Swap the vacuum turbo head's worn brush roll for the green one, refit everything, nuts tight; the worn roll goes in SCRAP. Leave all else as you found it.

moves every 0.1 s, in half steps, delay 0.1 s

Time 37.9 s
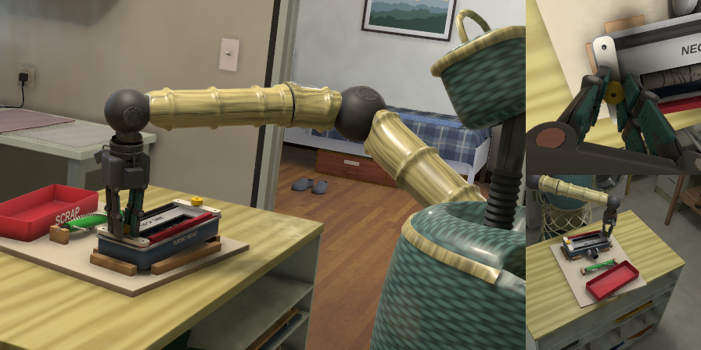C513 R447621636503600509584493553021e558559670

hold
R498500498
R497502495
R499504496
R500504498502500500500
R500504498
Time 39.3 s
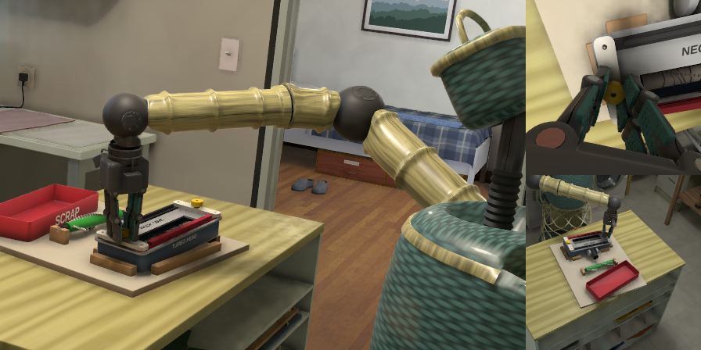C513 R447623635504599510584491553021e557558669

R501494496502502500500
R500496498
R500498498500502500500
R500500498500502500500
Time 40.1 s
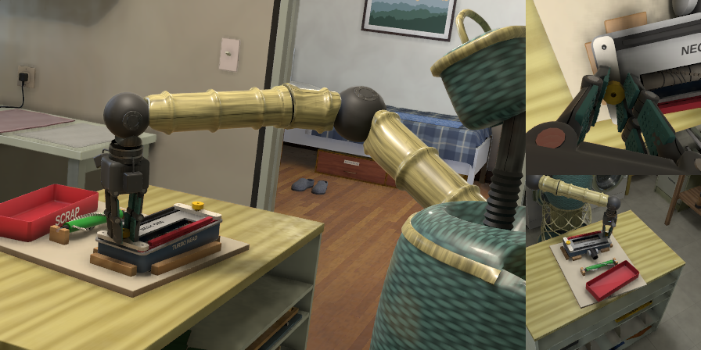C513 R447623635503600508585493552021e558559670

hold
hold
R498500500498500500500
R500502502494498501500
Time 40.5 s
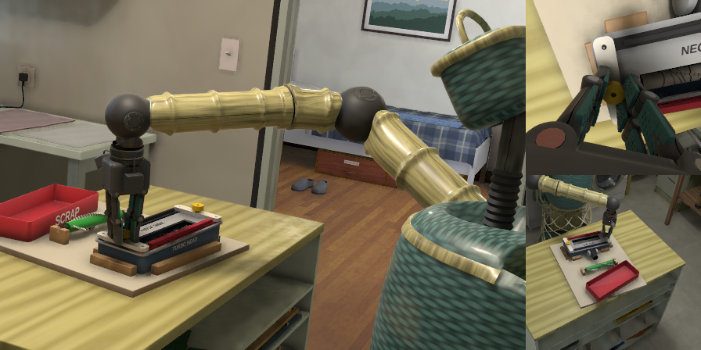C513 R447624635502600508585494552021e558559671

R499506504492498500500
R498508502492498500500
R498508500
hold
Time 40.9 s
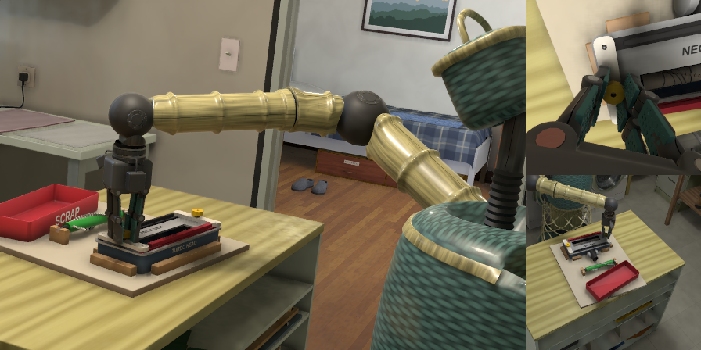C513 R447624636500600502585498553021e559561673

hold
R498506500
R498502500
R502502498
R507502497498498498500
R515502497
R521502496498498498500e519512518
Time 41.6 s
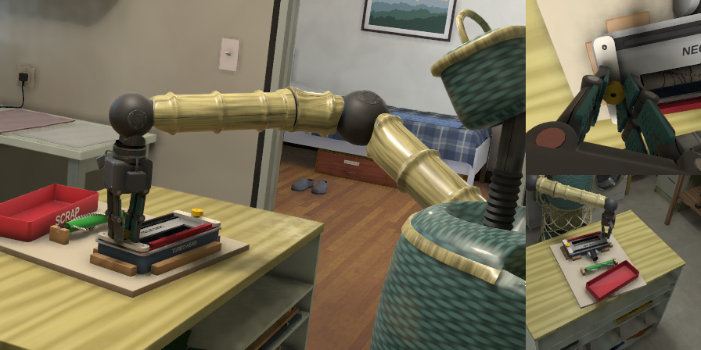C513 R447624636500600502584498554021e560561673

R529502496498496498500e522510521
R534502495498496498500e527500518
R538502494498494498500e531496519
R542502493498494498500e532498521
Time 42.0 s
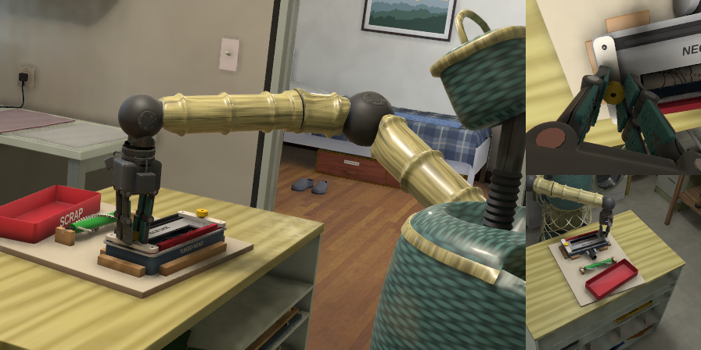C513 R452624635500600502583499556021e564562677

R544502495498494498500e534498522
R544502495498494498500e533498519
R542500495498496498500e533498519
R542500495498496498500e531498519
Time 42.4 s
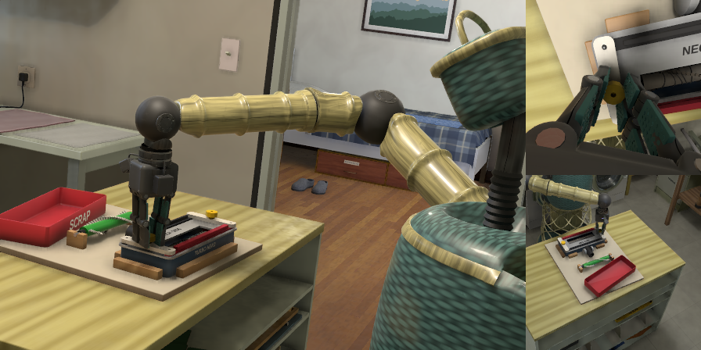C513 R461624634500600502580499560021e570561680

R540500494498494498500e531496517
R538500496e527500516
R532500494498496498500e524500513
R528500496e520498510
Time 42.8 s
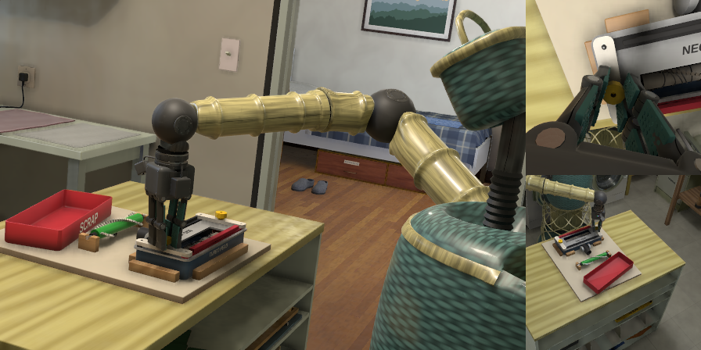C513 R469624633500600502578499562021e576560683

R519500496498498498500e515500507
R513500497e511500506
R509500498e507502506
Re505502503
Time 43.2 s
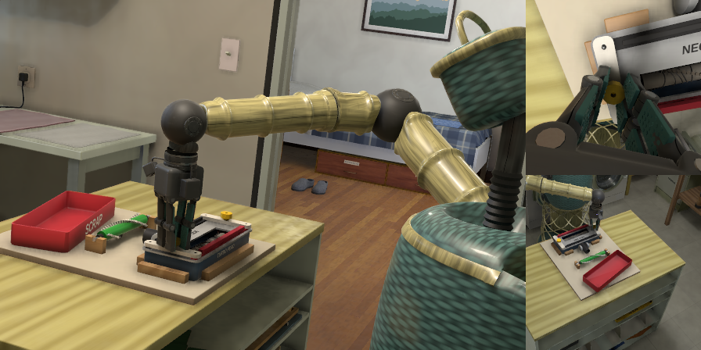C513 R472624633500600502577499564021e579559685

hold
hold
R504504499496500499531
hold
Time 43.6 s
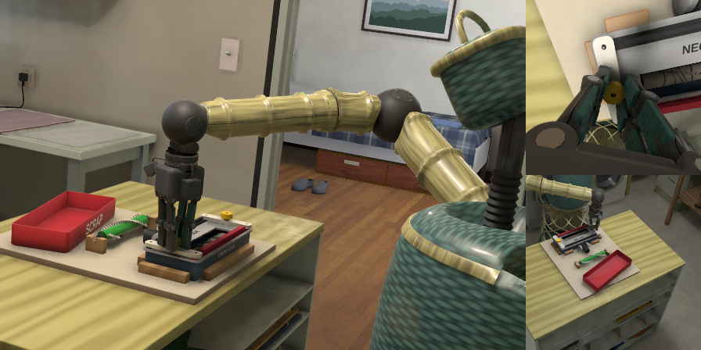C513 R472624633500600502577499564021e579560685

hold
hold
R498500500
R500496500
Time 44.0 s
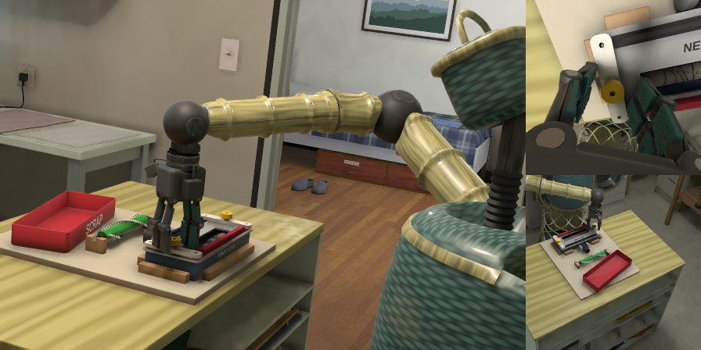C513 R473624633500600500577500564051e580560686

R500492500500506500500
R498492500500544500500
R500496500500584498500
R500498500502602498500e505456477
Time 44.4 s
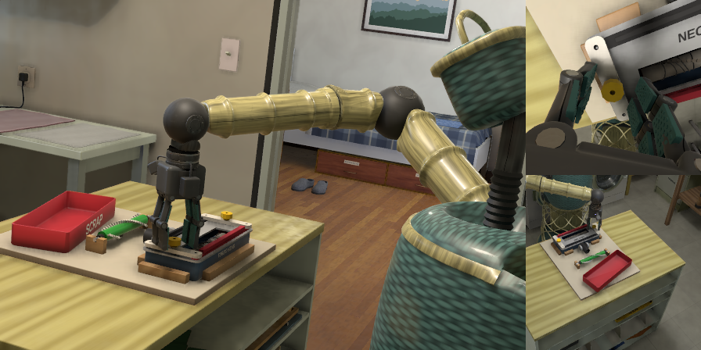C513 R473623633500600500585500553052e580558684

R500498500502606500500
R500500500500608500500e505456475
R500498500500608500500e504456470
R498498500502610500500e503454466
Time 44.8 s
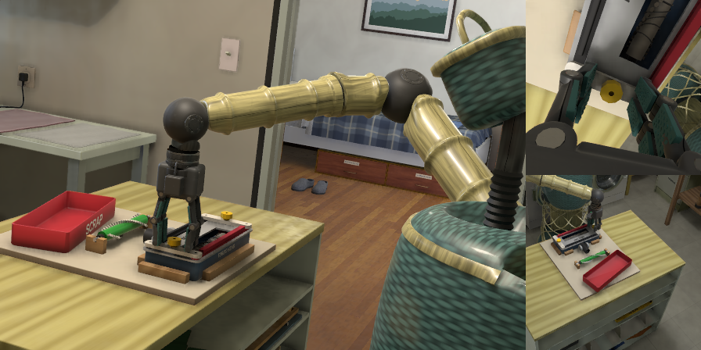C513 R473623633500600500597500477052e581548679

R500498500502610500500
R500498498500610500500e502448460
R500498498500612500500e501450457
R500498500500610500500
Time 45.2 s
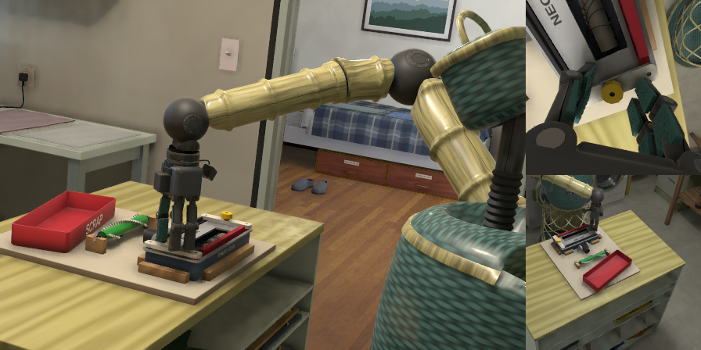C513 R473623632500600500538500408052e582537671

R500500500500610500500e499448447
R500498500502612498500e496450444
R498498500502608498500
R498498500500608500500e496450434
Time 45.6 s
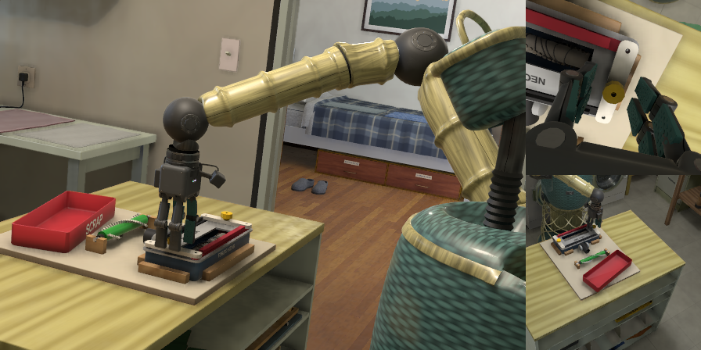C513 R473623632501600500457501410052e582526659

R500498500500610500500e494452431
R500498500502612500500e491454425
R500500500502612500500
R500500500502610500500e487460416
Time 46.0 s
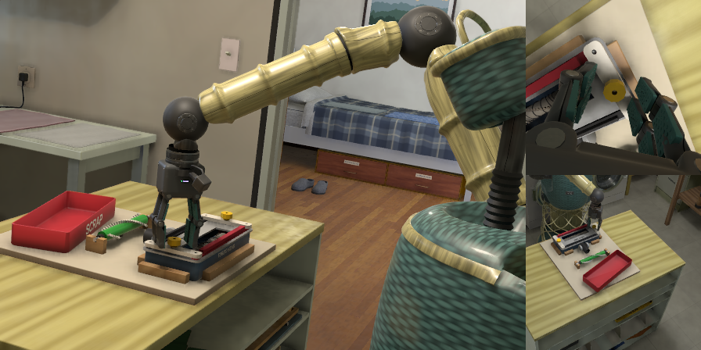C513 R473623632501600500404501472052e580515644

R500498500500610500500
R500498500500610500500e482468410
R498498500502610500500
R498498498502608500500e477480405
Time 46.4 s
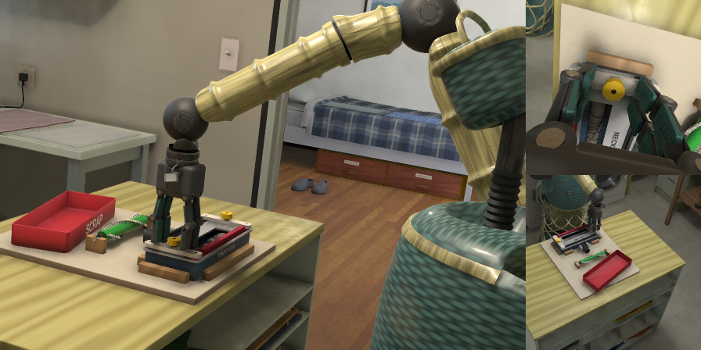C513 R473623633501600500415501552052e576507625

R500500498500606502500
R502500500500572502500
R500498500500528500500
R500500502
